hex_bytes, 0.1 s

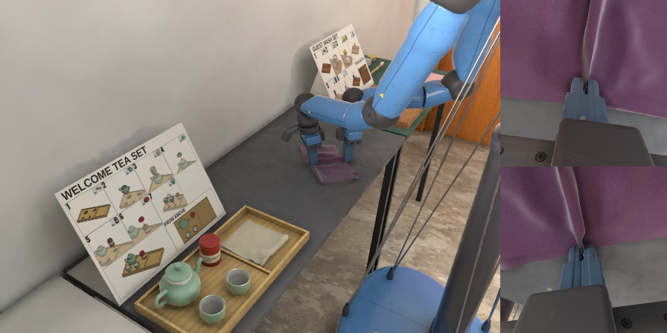R 348 849 1404, 3 100 1, -19 0 98, 3. L 225 847 1378, 19 98 4, 19 1 -98, 3. Base. Camera 863, 0 54 84, 100 -1 0

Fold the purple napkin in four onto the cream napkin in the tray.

7FE8027D37FE80C7FFF368087FD7DA7F57F97FEF0B800800800
